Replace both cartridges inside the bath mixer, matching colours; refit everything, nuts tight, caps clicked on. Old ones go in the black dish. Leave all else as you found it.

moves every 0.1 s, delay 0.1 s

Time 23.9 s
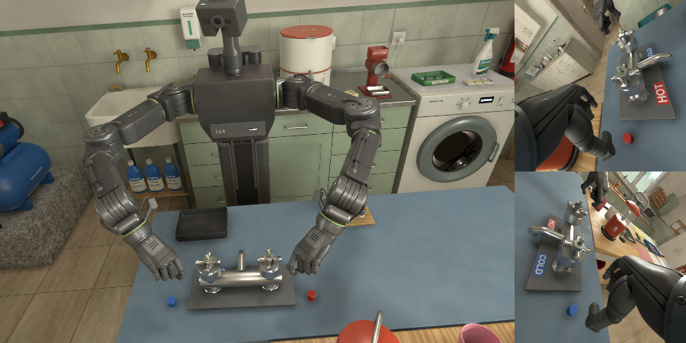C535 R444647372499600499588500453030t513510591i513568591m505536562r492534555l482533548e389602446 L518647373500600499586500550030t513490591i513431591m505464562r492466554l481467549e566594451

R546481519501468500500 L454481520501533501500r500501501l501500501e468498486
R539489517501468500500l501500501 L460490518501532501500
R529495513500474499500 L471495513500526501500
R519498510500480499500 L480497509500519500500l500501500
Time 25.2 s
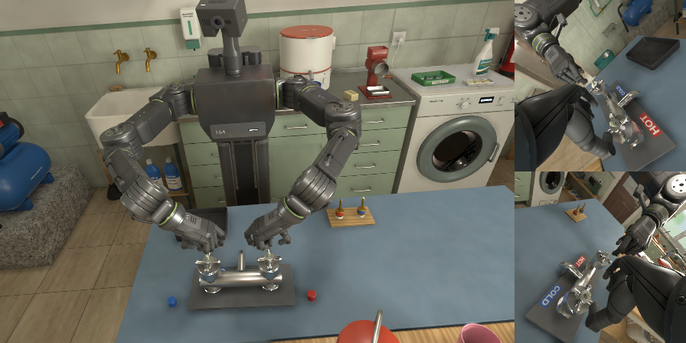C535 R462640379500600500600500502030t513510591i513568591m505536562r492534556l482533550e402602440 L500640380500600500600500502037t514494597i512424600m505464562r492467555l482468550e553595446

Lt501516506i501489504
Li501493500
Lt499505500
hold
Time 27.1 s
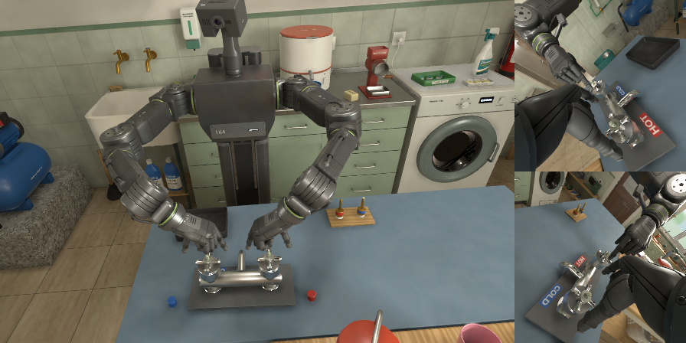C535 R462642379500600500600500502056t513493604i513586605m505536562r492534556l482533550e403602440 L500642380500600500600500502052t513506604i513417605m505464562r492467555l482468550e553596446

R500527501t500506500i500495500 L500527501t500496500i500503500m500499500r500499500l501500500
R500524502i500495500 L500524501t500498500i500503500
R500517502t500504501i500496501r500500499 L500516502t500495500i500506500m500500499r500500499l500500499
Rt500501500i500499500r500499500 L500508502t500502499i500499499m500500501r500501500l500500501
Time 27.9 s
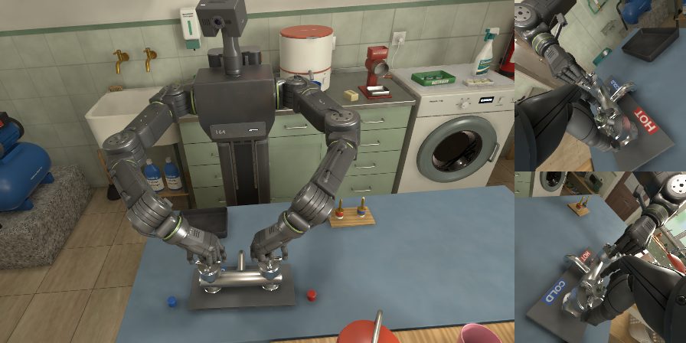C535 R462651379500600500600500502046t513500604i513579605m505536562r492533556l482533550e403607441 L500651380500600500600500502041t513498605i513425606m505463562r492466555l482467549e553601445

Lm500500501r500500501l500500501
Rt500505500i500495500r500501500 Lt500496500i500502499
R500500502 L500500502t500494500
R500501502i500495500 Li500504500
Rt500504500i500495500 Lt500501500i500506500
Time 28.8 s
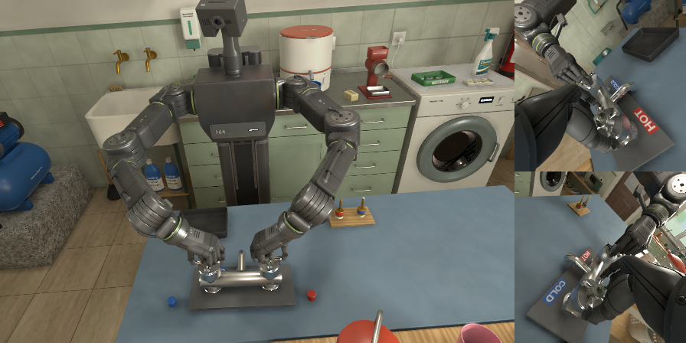C535 R462652379500600500600500502039t513503604i513573605m505536562r492534556l482533550e403608440 L500651380500600500600500502039t513497604i512427605m505463563r492466556l482467550e553601445

Rr500500497 Lt501483499i501515499r500500497
Rt500517499i501484499m500500497l501500498 Lt501483499i501516499m500500497l501500498
R500499501r500500498l501500498 L500499502r500500498l501500498
R500494502m500500497r500500498 L500493502m500500497r500500498l500500498
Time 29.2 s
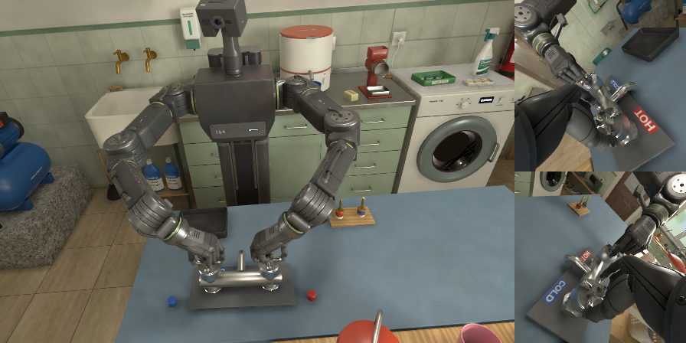C535 R462652379500600500600500502037t513505605i513572606m505536558r492534553l482533547e403607440 L500651380500600500600500502036t513494605i512427605m505463559r492467553l483467548e553601445

R500486502t501516499r500500498l500500498e502490498 L500486502r500500498l500500498
R500472502 L500471502e498484500
R500461503m500500498r500500498l500500498 L500460503m500500497r500500498l500500498
R500457506 L500456506
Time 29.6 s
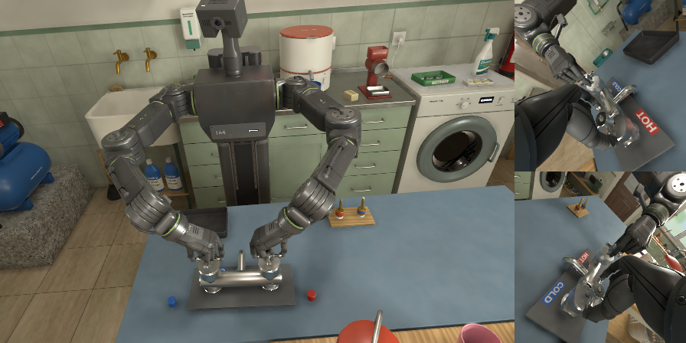C535 R462645379500600500600500502037t513505605i512572606m505536556r492534550l482533545e402603440 L500644380500600500600500502037t513494605i512427605m505463556r492467550l482467545e553597446

R500464511m500500498r500500498l500501498e495479502 L500463512
R499484520e484489505 L501482522t500484499m500499498r500499498l500499499
R499506530e474499509 L502503532
R498527538m500501499r500501499l500501499e468510512 L502524540
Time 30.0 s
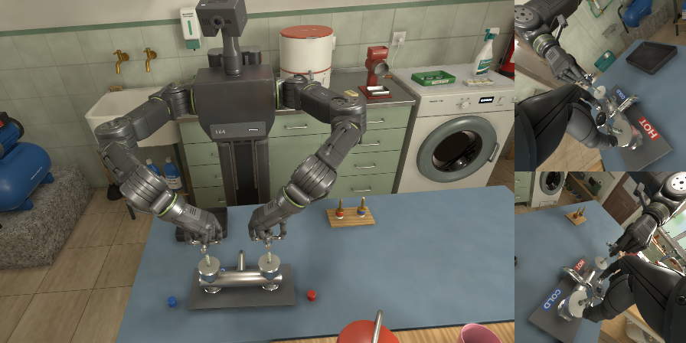C535 R462637384500600499600500502037t513505605i512572606m505536554r492534548l482534543e397598442 L500636385500600499600500502037t512494605i512427605m505462553r492466548l482466544e559592448

R498541541 L502539543
R498548540 L501549542i502516499r499499499l500499499e528516514
R498552538 L501553539
R498553535t500516499r499501499 L501555534
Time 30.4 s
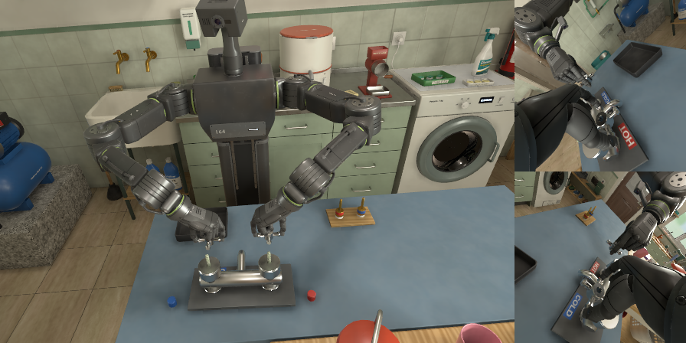C535 R461652397500600499600500502037t513505605i512572606m505537553r492535548l482535543e386604447 L500651399500600499600500502037t512494605i513427605m505462553r491465547l482465543e570596454

R498552532 L501555529
R499547525 L501550521
R499541518 L501544515e501519501
R500532510 L501534508
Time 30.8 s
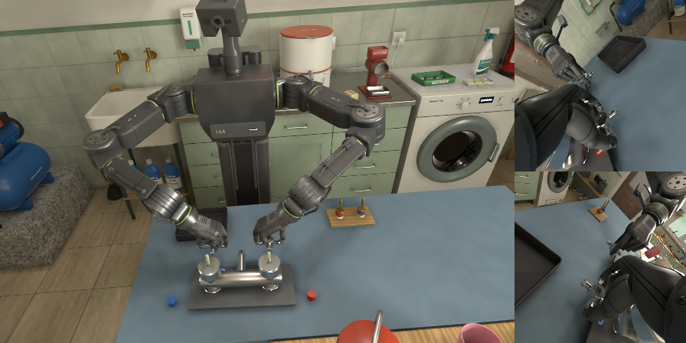C535 R461669406500600500600500502037t512505605i512572606m505537553r491535547l482535542e382612450 L500668406500600500600500502037t512494605i513427605m505462553r491465547l482465543e573604456

R500525505 L500525504
R500516502 L500517502
R500510502 L500511501
R500505501 L500505501
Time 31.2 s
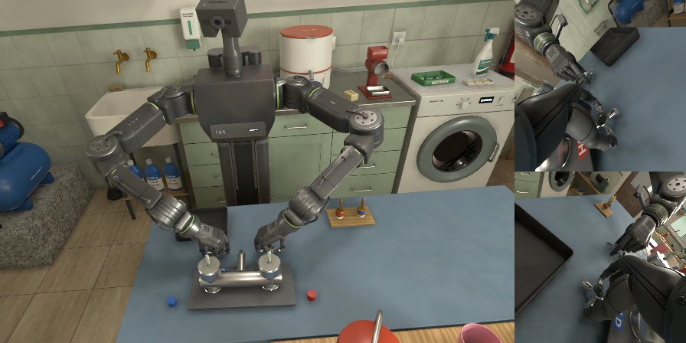C535 R461676406500600500600500502037t512505605i512572606m505537553r491535547l482535542e383615451 L500676407499600500600501502037t512494605i513427605m505462553r491465547l482465543e572607455

Lt502484499r500499500
hold
hold
R500500501t500512499i501488499r500501500 L500500501t501488500i500512500
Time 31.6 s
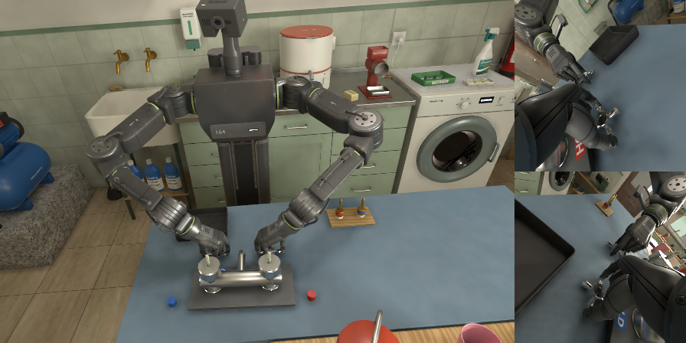C535 R461676407500600500600500502037t512505605i512572606m505537553r491535547l482535542e383616451 L500676407500600500600500502037t513494605i513427605m505462553r491464547l482465543e572607455

Rt500504500i500496500r500501500 L500501501t500496500i500504500
Rt500499500i500501500r500499500 L500500501t499500500i500499500
R500498501t500499500i500502500r500499500 L500498501t500501500
R500493501t500499500i500502500 L500493501t500502500i501499500
R500485501500502500500t500498500i500502500 L500485501500499500500t500503500i500498500
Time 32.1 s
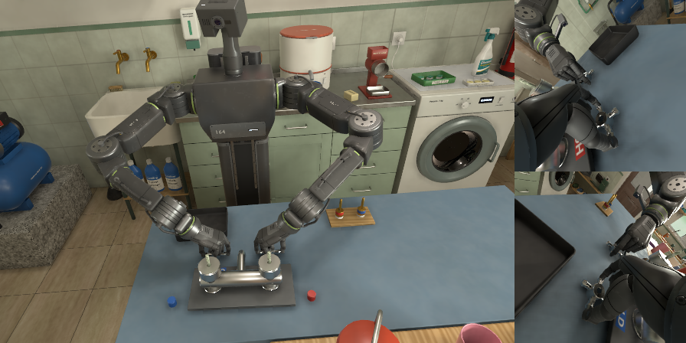C535 R461676406500600500600500502041t512503604i512575605m505537553r491535547l482535542e383616451 L500676407500600500600500502040t512496605i513425605m505462553r491464547l482465543e572607455

R500472497500509500500t500497500i500503500 L500471499500495500500t500505500i500495500m500500502r500501501l500500501
R500460492500516500500i500503500m500499502r500500501l500499501e496488500 L500459496500490500500t500504500m500501505r500500503e505474502
R501451483500522500500t500498500i500503500m500500505r500499503l500498504e497471498 L500449487500483500500m500502506r500501503l500502504
R501448475500524500500m500499506l500499503 L499446478500477500500m500501506r500501506l500501503
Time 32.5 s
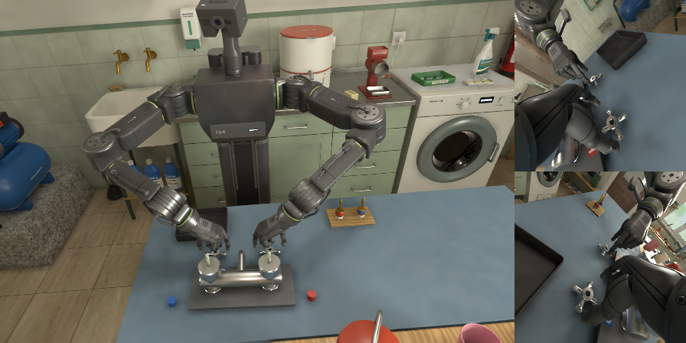C535 R461665404500600500599500487045t512500604i512578605m505537555r491535548l482534544e381611451 L500665406500600500599500511046t512501605i513420605m505464557r491465549l481466544e574600456

R502450466499525500500m500500505r500499506l501498503 L499449467500474500500i499500500m500500505r500501504l501501504
R502454460500525500500m500500504l501499504 L498453460500473500500r500500503l501501503
R502460458500525500500m500500503 L498460457500473500500r500500502
R502465460500525500500r500500502 L498466458500473500500
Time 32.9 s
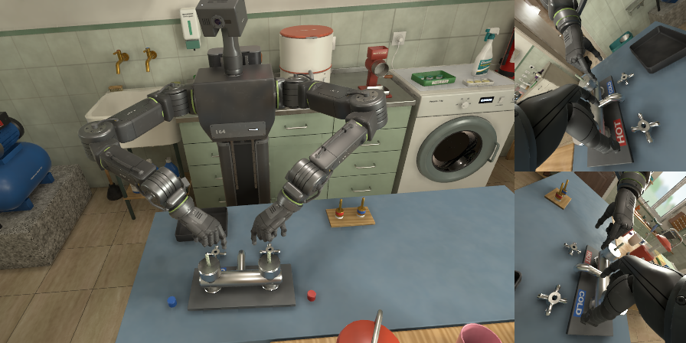C535 R462650391500600501592500460046t512499604i512579605m505537561r492533554l482532549e384601448 L500649393500600500591500541047t512501605i512420605m505464562r492466554l482467549e571590455

R502472466499525500500l500500501e518480491 L499474463499472500500l500500501e478478491
R501478472499524500500e516481493 L499480469499473500500r500500501l500500501e479476494
R501485480499520500500 L499486478499478500500
R501490486499515500500 L499491486499484500500
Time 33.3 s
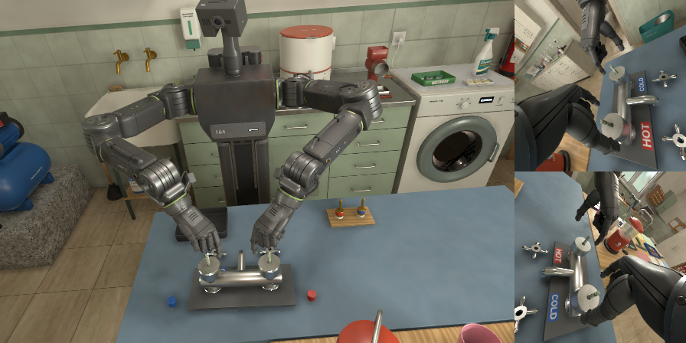C535 R462642381500600501577501436046t512499604i512579605m505536562r492533555l482532549e389594446 L500641382500600500575500566047t512501605i512420605m505464562r492466555l482467550e564582453

R501495493499509500500 L500495493499490500500
hold
hold
hold
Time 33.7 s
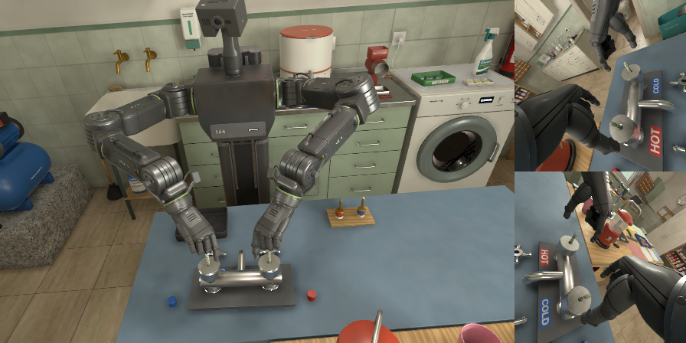C535 R462640379500600500572500430046t512499604i512579605m505536562r492533555l482532549e390593445 L500640380500600500569500572047t512501605i512420605m505464562r492466556l482467550e563580453

hold
hold
R500499501 L500500501
L500501501
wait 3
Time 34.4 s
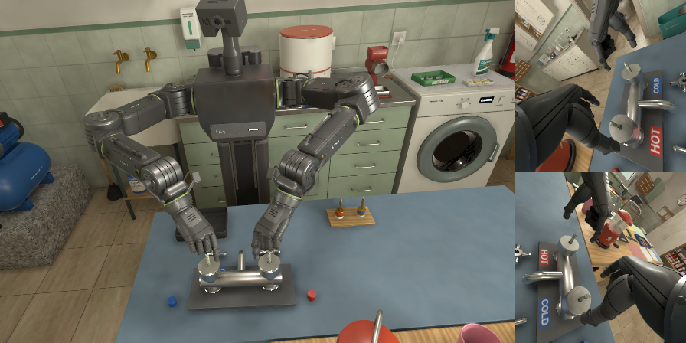C535 R462640379500600500572500431046t512499604i512579605m505536562r492533555l482532549e390593445 L500641380500600500569501572047t512501605i512420605m505464562r492466556l482467550e563580453

hold
Lt500501500i501499500m500500504
Lt500504500i504496500m499496519
Lt500507499i506493499m498480535
Lt500508499i506492499m499454537
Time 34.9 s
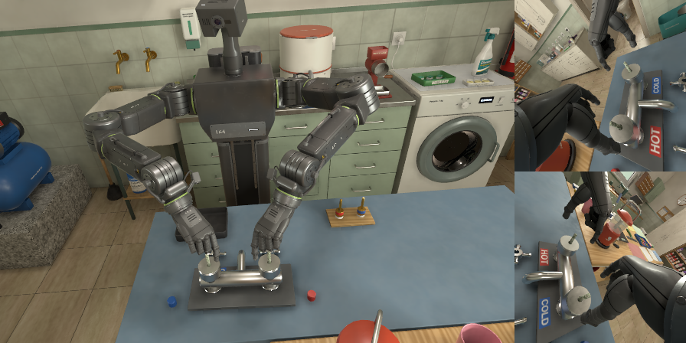C535 R462640379500600500572500431046t512499604i512579605m505536562r492533555l482532549e390593445 L500641380500600500569501572051t512504605i515417605m505463575r492466556l482467550e563580453

Lm500453523
Lm502469506
Lm502486499
hold
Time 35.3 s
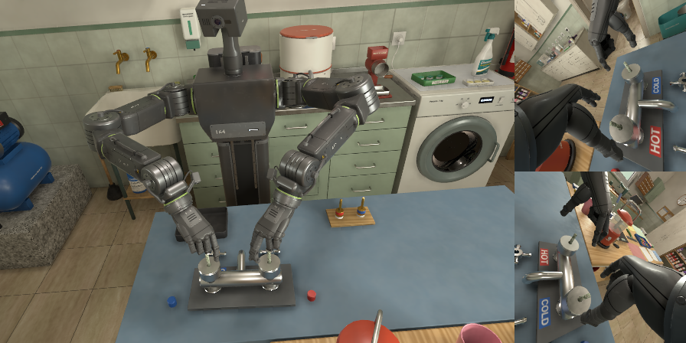C535 R462640379500600500572500431046t512499604i512579605m505536562r492533555l482532549e390593445 L500641380500600500569501572081t512510603i520410604m505414606r492466556l482467550e563580453

Lm500497500
hold
Rt500499500i501502500m500500504
Rt500496500i504505500m499504519
Rt500493499i506508499m498520535
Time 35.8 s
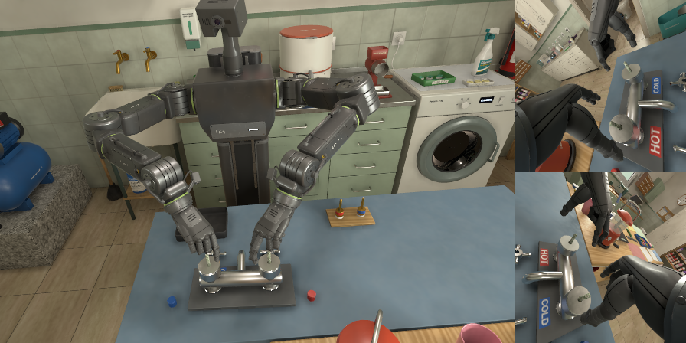C535 R462640379500600500572500431048t512498604i513580605m505536565r492533555l482532549e390593445 L500641380500600500569501572081t512510603i520410604m505410605r492466556l482467550e563580453

Rt501492499i506508499m499546537
Ri504505499m500547522
Rm502531506
Rt500499500m502514500
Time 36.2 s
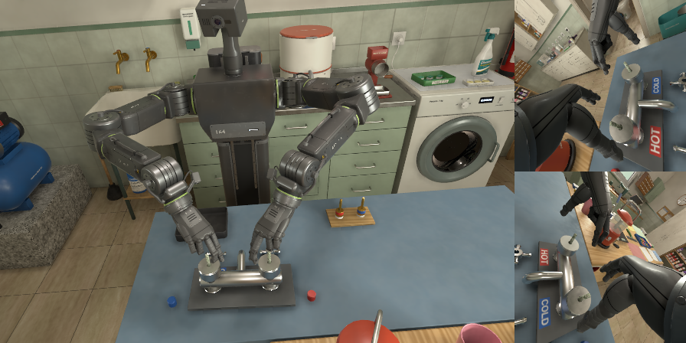C535 R462640379500600500572500431081t513490603i519589604m504581606r492533555l482532549e390593445 L500641380500600500569501572081t512510603i520410604m505410605r492466556l482467550e563580453

hold
R500500502t500503501i500495501m500496500 L500500502t500493501i500503501m500503500
R500505502t500508501i500493501m500489500 L500505502t500491501i500508501m500509500
R500513501t500511501i500493501 L500512502t500492501i500511501m500512500
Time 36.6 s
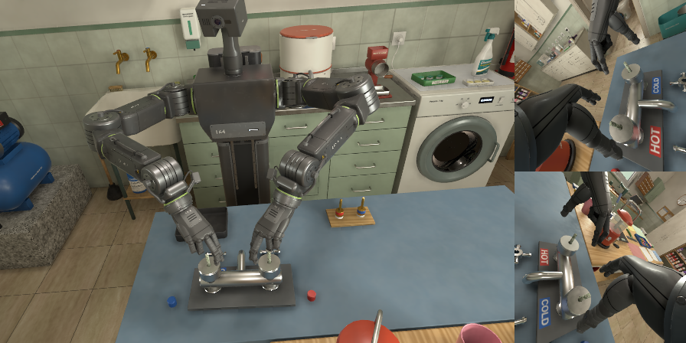C535 R462640379500600500572500431081t513491604i520586605m505586605r492533555l482532549e390593445 L500641380500600500569501572081t512507604i520412605m505412605r492466556l482467550e563580453

R500525501t500506500i500495500m500495500 L499525501t500494500i500505500m500505500
R500535501t499504500i500495500m500498500 L499535501t500499500i500502500
R500538501t500504501i500497500m500497500 L500538501t500494500i500502500m500502500r500500499
R500534501t500501500m500499500 L500534502t500499500r500501500
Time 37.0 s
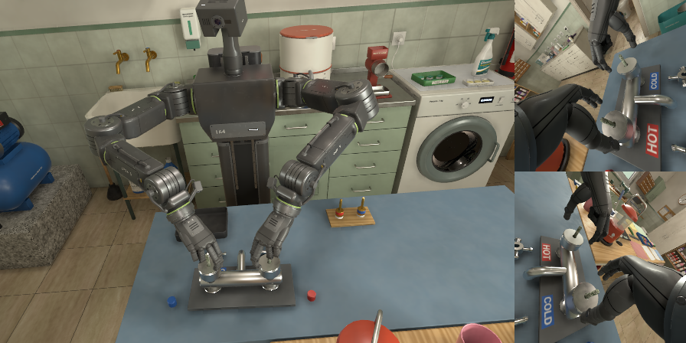C535 R462651379500600500572500431065t513501605i520578605m505577605r492533555l482532549e391598445 L500651380500600500569500572066t513499604i519421605m505420605r492466555l482467550e562585451

R500524501 L500524502t500495500r500501500e495511495
R500515501m500501500 L500514502500500500500t500502500
L500506501t500502500
L500502501r500499500
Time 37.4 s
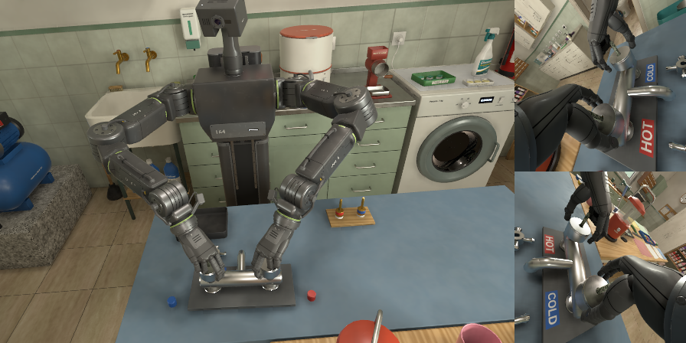C535 R462657379500600500572500431064t513501604i520578605m505577605r492533555l482532549e391601445 L500657380500600500569500572062t513497604i519423605m505422605r492467555l482467550e561587450

hold
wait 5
L500498501
hold
hold
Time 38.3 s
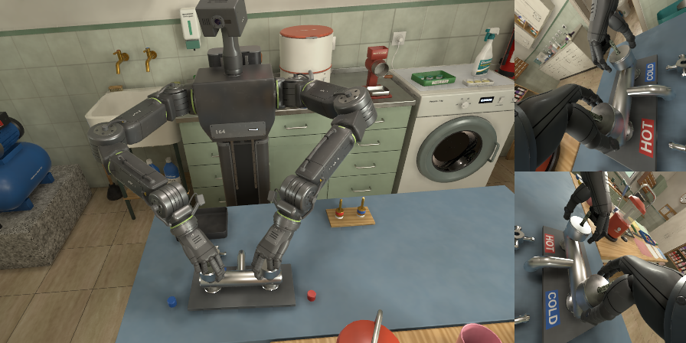C535 R462658379500600500572500431065t513501604i520578605m505577605r492533555l482532549e391602445 L500658380500600500569500572064t512499604i519423605m505422605r492466555l482467550e561588450

hold
R500500502t500503500i500498500m500497500 L500500502t500497500i500502500m500503500
R500501502t500505500i500496500m500495500 Lt500495500i500504500m500505500
Rt500505500i500496500 L500501502t500495500i501504500m500505500
R500501501t500505500i500496500m500495500 Lt500495500i501504500m500505500
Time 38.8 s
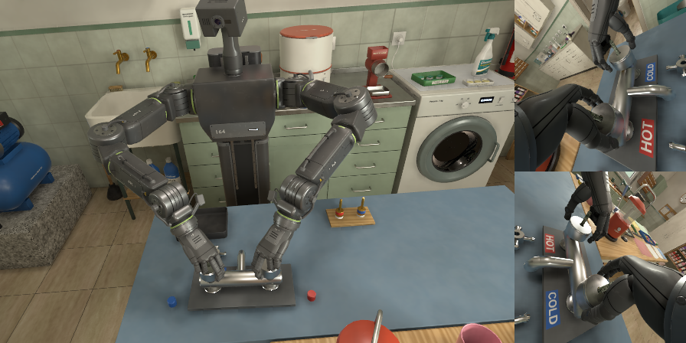C535 R462658379500600500572500431060t513503604i520576605m505575605r492533555l482532549e391602445 L500658380500600500569500572059t513497604i519425605m505425605r492466555l482467550e561588450

Rt500505500i500496500m500495500 Lt500495500i500505500m500505500
Rt500501500i500496500m500495500 Lt500495500i500505500m500505500
Ri500496500m500498500 Lt500501500i500505500m501500500
Rt499500500i500495500m500500499 Lt500496500i500501500m500502500
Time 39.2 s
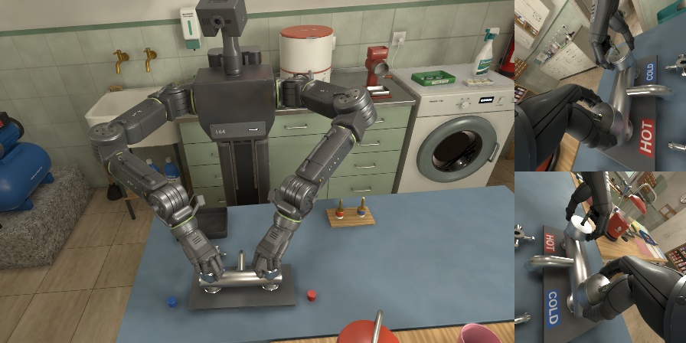C535 R462658379500600500572500431052t513506604i520570605m505570606r492533555l482532549e391602445 L500658380500600500569500572051t513493604i520430605m505430605r492466555l482467550e561588450

Rt499502500i501500500m500499500 Lt501489500i499503500m500504499r500500498l500499499
Rt500508500i500499500m500496499 Lt501482499i499505500m500507499l501500498
R500495502t501515499i500496499m500493499r500500498l501501498 L500496501i499506500r500500497l501500498
R500489501t501517499i499493500m500492499e502493499 L500489501t501484498i499508499m500508498l501500498e500501499
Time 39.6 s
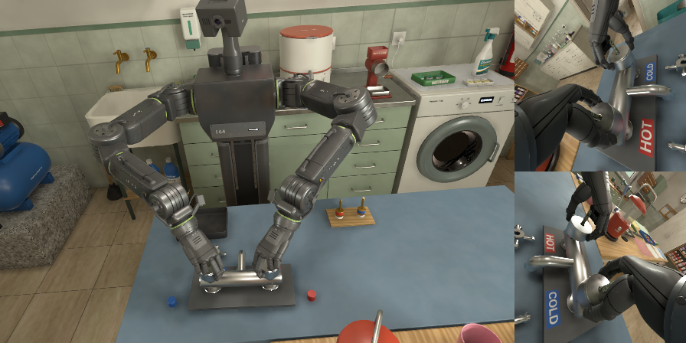C535 R462658379500600500572500431051t513506604i520570605m505569605r492533555l482532549e391602444 L500658380500600500569500572049t513491605i520430606m505430605r492466554l482467548e561588450

R500475501t501516499r500500497e501486500 L500475501r500500498l500500498e501491502
R500459501t501517498i499492499m500491498l500500498 L500458501r500500498l500500498e501483504
R501447502r500500498 L500448502e501478506
R501444502r500500498l500500498 L500445502t500484498i500507500m500507499r500500498l500499498e501479506
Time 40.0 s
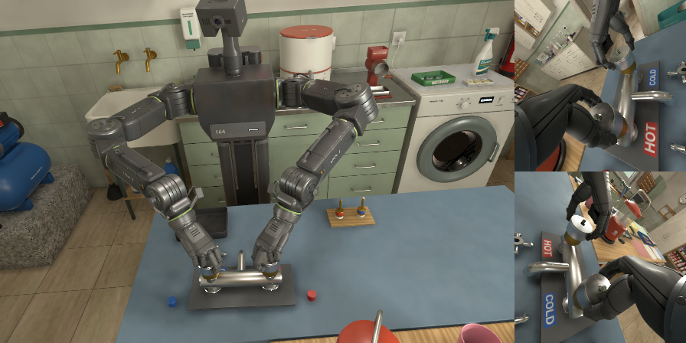C535 R462647379500600500572500430049t513507604i520569605m505568605r492533552l482533546e390596445 L500647380500600500569500572049t513492605i520431605m505430605r492466551l482467546e562583452

R495455503 L504455503
R486473503r500500498l500501498 L514473504r500500498l500499498
R474498505 L526498506
R464521507 L536521507
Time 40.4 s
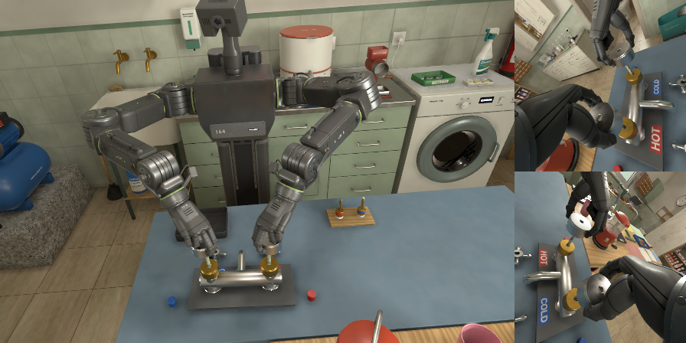C535 R459637379500600500572500431049t513507604i520569605m505568605r492533549l482534544e388592447 L503636380500600500569500572049t512491605i520430606m505430605r492466549l482466544e565579455

R458539509r500501498l500501499 L542539508m500508499r500499499l500499499e526521510
R456549509 L544550508e524525509
R457554509 L542554509
R459555508 L540556509
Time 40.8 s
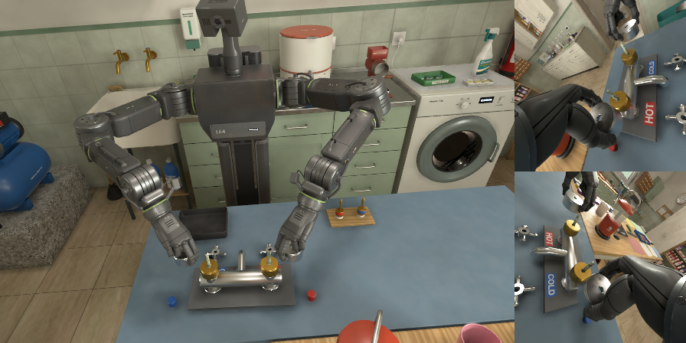C535 R445651381500600500572500431049t513507604i520569605m505568605r492534548l482535543e378599452 L517651383500600500569500572049t512491605i520430606m505430605r492465548l482465543e574586458

R465553507e486523511 L535553508t501485498r500499499
R472549506r500501499l500500499e492520507 L528549506500500499500
R482541504 L519541504
R490533503 L509533503
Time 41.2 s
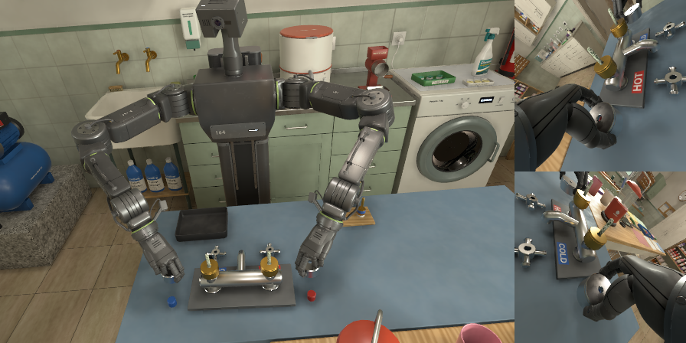C535 R435668383500600500572500431049t513507604i520569605m505568605r492535547l482535543e373606456 L527668385500600500569500572049t512491604i520430606m505430605r492464547l482465543e579596460

R496524502 L504524502
R499516502 L500516502
R500509501 L500508501
hold
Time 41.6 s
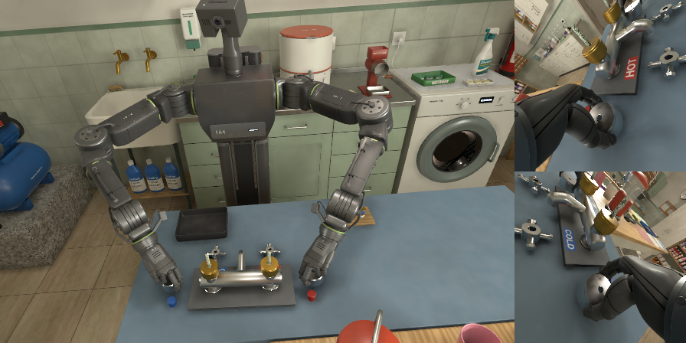C535 R434675383500600500572500431049t513507604i520569605m505568605r492535547l481535542e374610456 L528675385500600500569500572049t512491604i520430606m505430605r492464547l482465543e578600460

L500500501
Lt502485498r499499500
hold
hold
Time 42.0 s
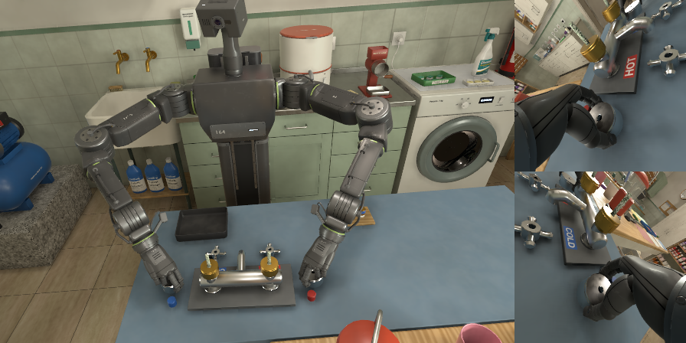C535 R434676383500600500572500431049t513507604i520569605m505568605r492535547l481535542e374610456 L528675385500600500569500572049t513491604i520430606m505430605r491464547l482465543e578600460

R500500502t501508500i500496500m500496499 L500500502t501492500i499504500m500504500
Rt500499500i500499500m500499500 Lt499500500i500501500m500499500r501500500
Ri500501500m500501500 Lt499501500i500499500
R500498501t500499500i500502500m500502500 L500498501t499501500i500498500m500498500
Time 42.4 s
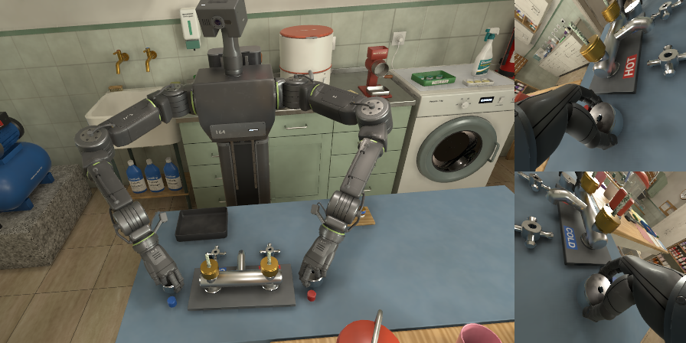C535 R434676383500600500572500431051t513505604i520569605m505569605r492535547l481535542e374610456 L528676385500600500569500572051t513493604i520430606m505429605r492464547l482465543e578600460

R500496501t500499500i500503500m500503500 L500496501t500501500i500497500m500498500
R500493501t500498500i500503500m500503500 L499492501t500502500i500497500m500497500
R500488501t500493500i500508500m500509500r500500501l500499503 L499485501500502500500t500508500i500492500m500492500r500502502l500501503
R501482501500502500500t500494500r500499505 L499478501500504500500t500507500i500494500m500493500r499501503e500492500
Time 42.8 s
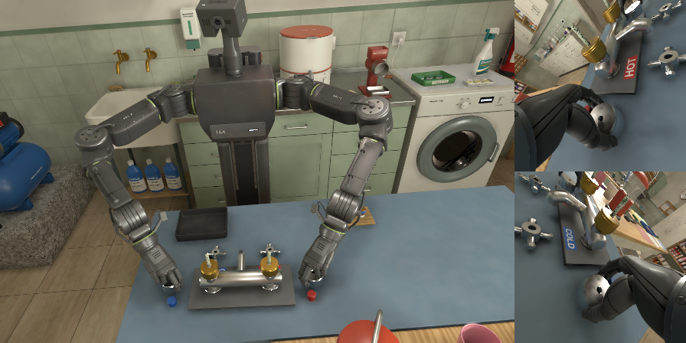C535 R434675383500600500572500431057t513504604i520573605m505573605r492535547l481535542e374609456 L528674385500600500569500572056t512495604i520426606m505426605r492464547l482465543e579600460

R503475501500511500500i500505500r500499504l501499505 L499469501500508501500m500496500r499501503l500502505e502492502
R507470500500522500500t500499500l501499502 L498464501500511500500l500500503
R513468499500532500500r500500504l500500501 L496459501500513500500r500502503
R519466498500537500500l500500501 L493457500500514500500r500502503l500500501
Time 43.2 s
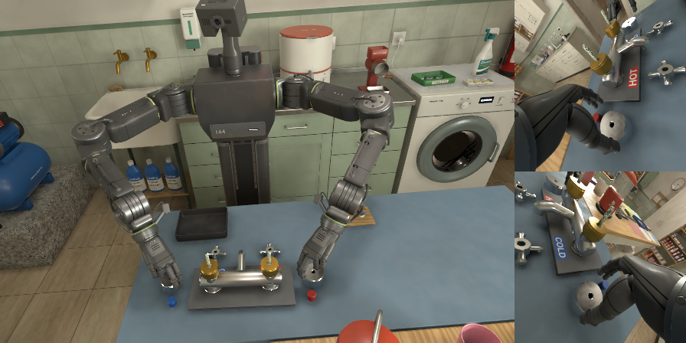C535 R435665383500600500557500418069t513498604i520579605m505580605r492534552l482533547e373604456 L527663385500600500577500564068t512501604i521421606m505420605r491466551l481466548e580596461

R524467497499539500500r500500504l500500502 L490457499500515500500
R527469496499539500500t500501500e525484481 L486458499500515500500r500500502l500500501
R529471496499539500500e533485477 L481460498500515500500l501500501
R530472496499539499500l500500501e540484475 L475463498500515500500
